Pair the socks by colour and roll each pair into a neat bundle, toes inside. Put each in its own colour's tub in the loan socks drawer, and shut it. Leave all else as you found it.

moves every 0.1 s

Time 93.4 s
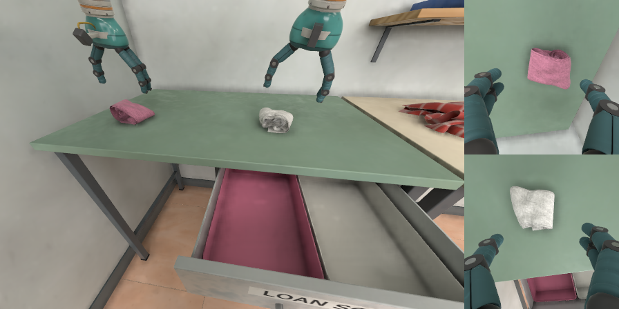C536 R537522353496595530593514467116t500433645i512566647m488566647e586459279 L419521372487598516402485512116t500567645i512434646m488434647e402465294 E509536

B525516500
B514510500
hold
hold
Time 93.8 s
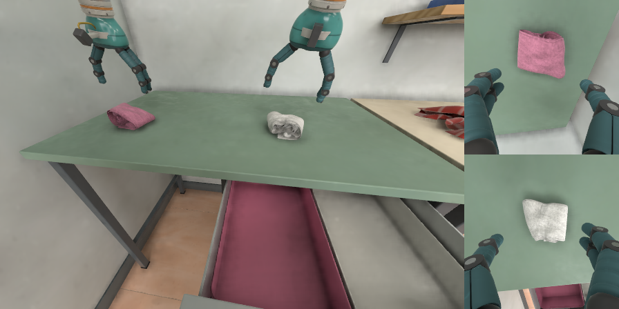C536 R537522353496595530593514467116t500433645i512566647m488566647e587459276 L419521372487598516402485512116t500567645i512434646m488434647e403465291 E509536

hold
hold
hold
hold
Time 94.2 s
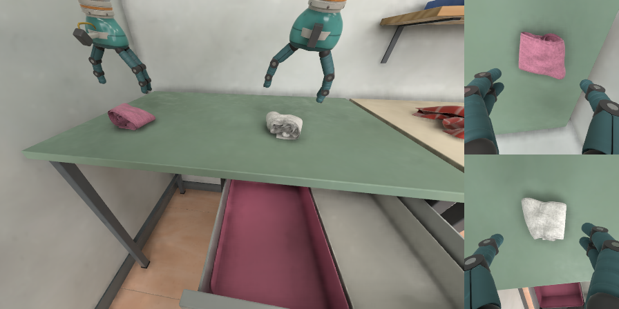C536 R537522353496595530593515467116t500433645i512566647m488566647e586459277 L419521372487598516402485512116t500567645i512434646m488434647e402465292 E509536

hold
hold
hold
hold
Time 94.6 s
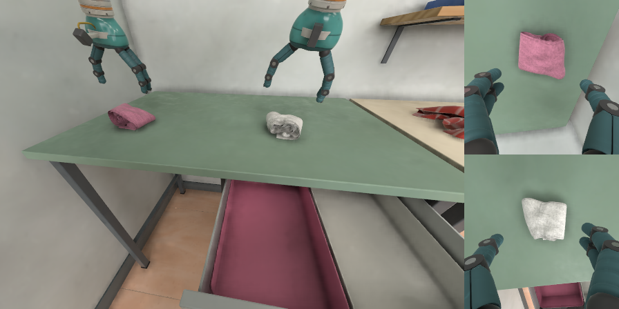C536 R537522353496595530593515467116t500433645i512566647m488566647e586459277 L419521372487598516402485512116t500567645i512434646m488434647e402465292 E509536

R500509503t500505500i500495500m500495500 L498509499
R500518506t500509502i500494502m500494502 L496518498500501500500
R500528509t500504500i500497500m500497500 L494527498500502500500
R501531511t500506501i500495501m500495501 L494530498
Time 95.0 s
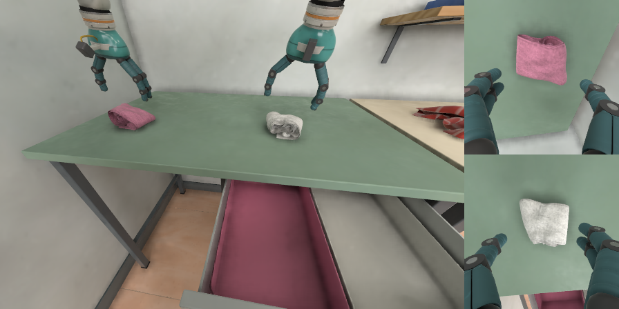C536 R537529355496595530593515467105t500439646i512562648m488562648e584463278 L418528371487598516402485513116t500567645i512434646m488434647e401469291 E509536

R501531509t500516501i500487501m500487501 L495530499500501500500
R500525507500500500500t500499500i500499500m500499500 L496526501
R500522505t500508500i500493500m500493500 L497522502
R499522504t500490498i500507498m500507498 L497521502
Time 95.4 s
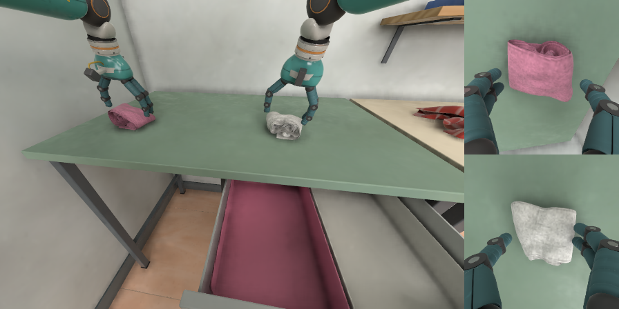C536 R537541358496595530593514467094t500445647i512556648m488556648e579470279 L416540371488598516402485514116t500567645i512434646m488434647e402474291 E509536

R500519503 L498519502
R499514502 L498514502
R500507501m500504500 L500507501
Ri500501500m500502500 L500502500
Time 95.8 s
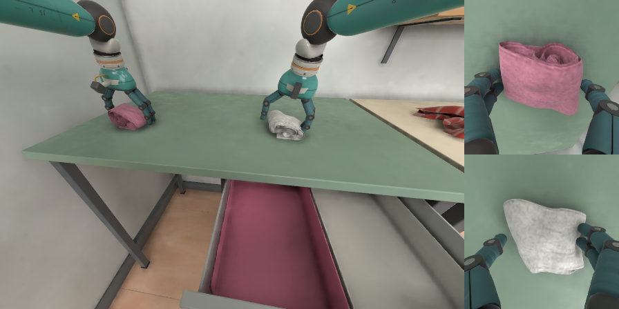C536 R537547359496595530593514467105t500438645i512561646m488561646e577474279 L415546372488598516402485514116t500567645i512434646m488434647e404477291 E509536

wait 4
Rm500499500
L500499500
hold
hold
Ri500500501m500499501
hold
Rt500504500i500495500m500495500 Lt500496500i500505500m500504500
Rt500512500i500489500m500488500 Lt500488500i500513500m500512500
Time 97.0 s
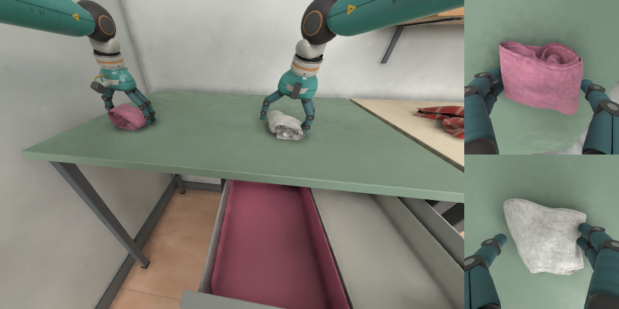C536 R537547359496595530593514467106t500438645i512561647m488562647e577474279 L415546372488598516402485514116t500567645i512434646m488434647e404477291 E509536

Ri500489500 Li500513500
Rt500509500i500489500m500488500 Lt500491500i500513500m500511500
Rt500505500i500489500m500488500 Lt500495500i500513500m500512500
Rt500504500i500489500m500488500 Lt500496500i500513500m500512500
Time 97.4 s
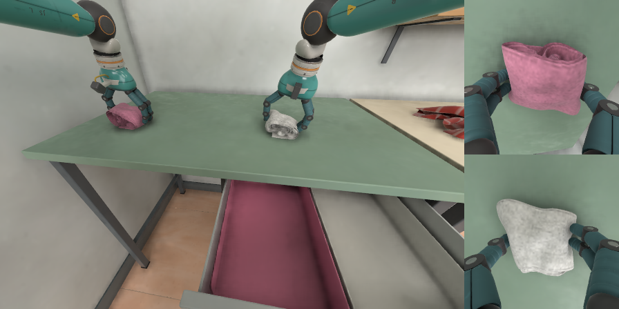C536 R537547359496595530593514467080t500450645i512547647m488547647e577474279 L415546372488598516402485514089t500555646i512450646m488448647e404477291 E509536

Rt500505500i500488500m500488500 Lt500494500i500513500m500512500
Rt500507500i500488500m500488500 Lt500492500i500513500m500512500
Rt500509500i500488500m500489500 Lt500491500i500512500m500512500
Rt500509500i500495500m500495500 Lt500491500i500510500m500512500
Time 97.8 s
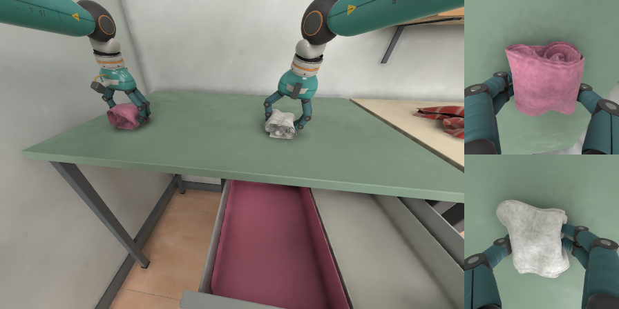C536 R537547359496595530593514467061t500456645i512534647m488534647e577474279 L415546372488598516402485514067t500547646i512465646m488462647e404477291 E509536

Rt500512500i500495500m500495500 Lt500491500i500505500m500505500
Rt500504501i500499500m500499500 Lt500490500i500503500m500505500
Rt500511498i500489498m500489498 Lt500488500
Rt500521494i500479495m500480495 Lt500495499i500505499m500506499
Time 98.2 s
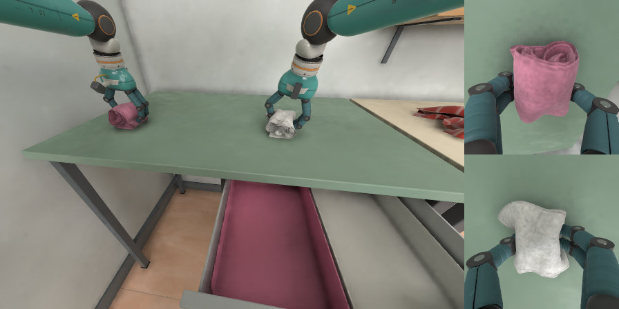C536 R537547359496595530593514467048t500465646i512530647m488530647e577474279 L415546372488598516402485514050t500536646i512470646m488469647e404477291 E509536

Rt500528491i500475493m500475493 Lt500484496i500515497m500516496
Rt500521494m500481495 Lt500475492i500524494m500524493
Rt500509498i500491498m500490498 Lt500478494i500520495m500519495
R500501500t500503500i500495500m500495500 Lt500489497i500512498m500511498
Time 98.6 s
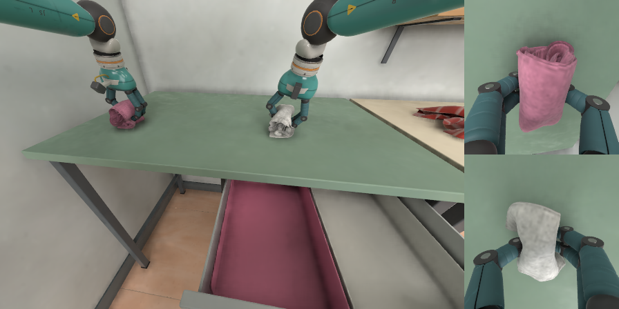C536 R537547359496595530593514467017t500480642i512514643m488515644e577474279 L415546372488598516402485514012t500517641i512487643m488488642e404477291 E509536

Rt500501501i500498501m500497501 L500501500t500499501i500505501m500504501
Rt500500501i500499501m500499501 Lt500501502i500502502m500501502
Rt500500501 Lt500502502i500501501m500500502
Rt500500501i500499500m500499500 L500501500t500502502i500500501
R500502500t500500501i500499500m500499500 Lm500500501
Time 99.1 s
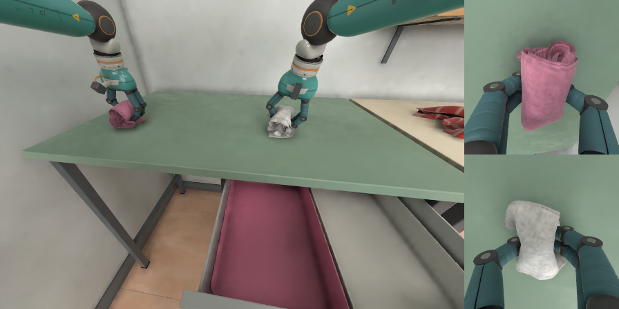C536 R537547359496595530593515467023t500476645i512516646m488516646e577474279 L415546372488598516402485514016t500521644i512488645m488488645e404477291 E509536

L500502500t500501501i500500501
Rt500500499 Lm500500501
R499501501t500500499m500499501
R499502501 Lt500501500
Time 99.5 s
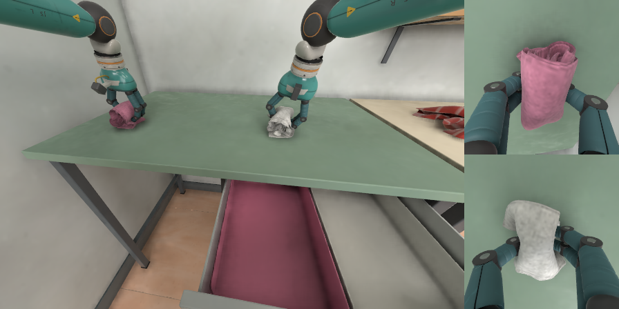C536 R537547359496595530593515467025t500474645i512516646m488517646e577474280 L415546372488598516402485514018t500522645i512488646m488487646e404477291 E509536

Ri500499500m500499500 L500502501
R500500500t500501501m500499500 L500501501
R500497500 L500497500
R500493500 L499493500
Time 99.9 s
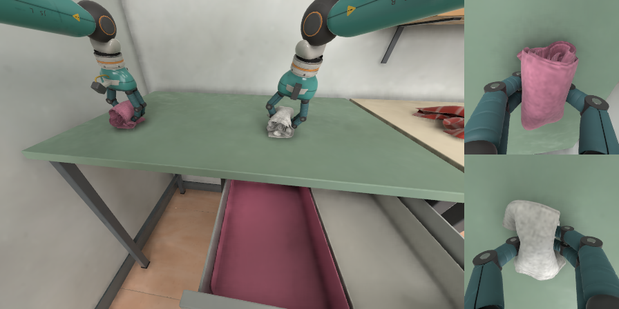C536 R537547359496595530593515467026t500474646i512516646m488517647e577474279 L415545372487598516402485514019t500523645i512488646m488487646e404477291 E509536

R500490501t500501500i500499500 L499490501
R500488500 L500488500
R499481495 L500481495
R499474490 L499474490
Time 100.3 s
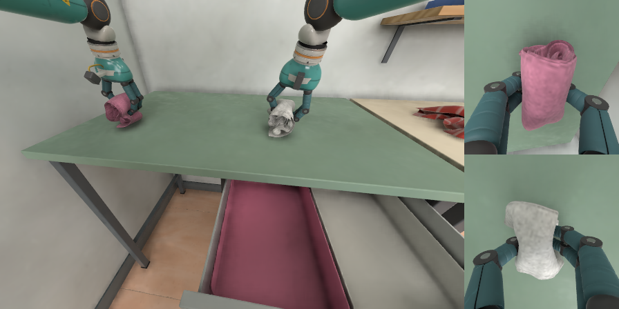C536 R537540358496595530593514467026t500473646i512516646m488517647e579471279 L415538370487598516402485514019t500523645i512487646m488487646e401474291 E509536

R498468487 L498469487
R498470487 L498470487
R498473489 L498474490i500500501
R499480491 L499480492
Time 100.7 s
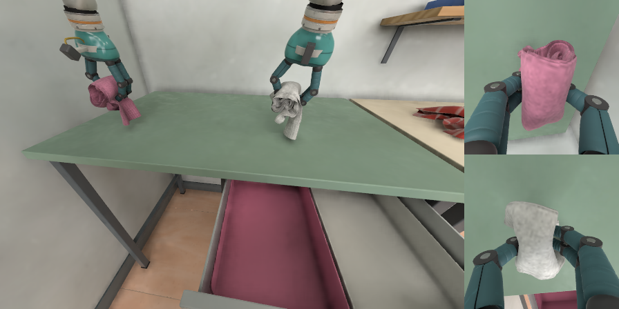C536 R536527353496595530593515467026t500473646i512516646m488517647e585463278 L414526366487598517402485514019t500523645i512487647m488487646e394468287 E509536

R499489495 L500489495
Li500500499
L500500500499500500500
hold
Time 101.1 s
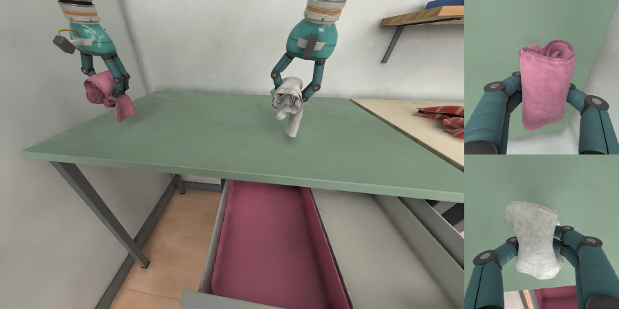C536 R536526352496595530593514467026t500473646i512516646m488517647e586461277 L414524365487598516402485514019t500523645i512487646m488487646e393466286 E509536

hold
hold
Li500501500
hold
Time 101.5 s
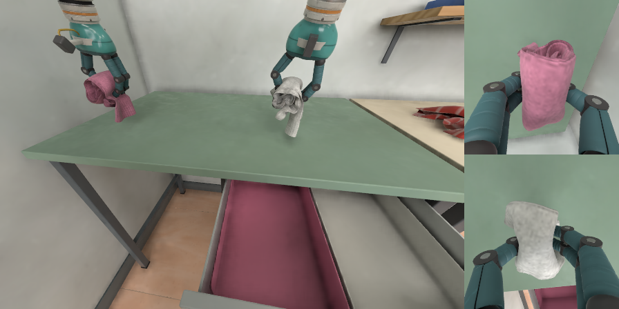C536 R536526352496595530593514467026t500473646i512516646m488517647e586461277 L414524365487598516402485514019t500523645i512486646m488487646e393466287 E509536

R503500493499497499500 L508501493500502500500
R506501483498493499500 L520501484499504499500
R508501473498489498500 L531500475498505499500
R510501467497487498500 L539500470497507499500
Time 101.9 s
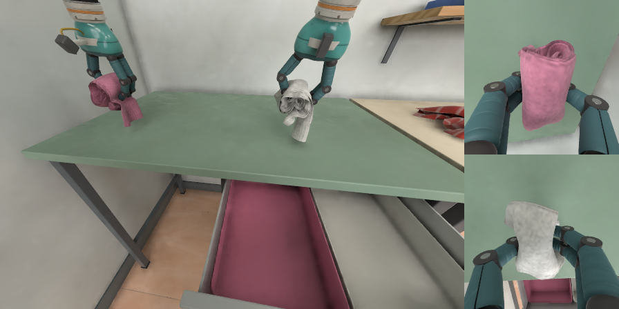C536 R539526343495596527597511478026t500473646i512516646m488517647e592461275 L424525356489598515403486520019t500523645i512487646m488487646e391466285 E509536

R511501464496486497500 L543500467497507499500
R511501464496485497500 L543500467497507499500
R511501464496485497500 L543501467497508498500
R511501465496486498500 L543501467497508498500
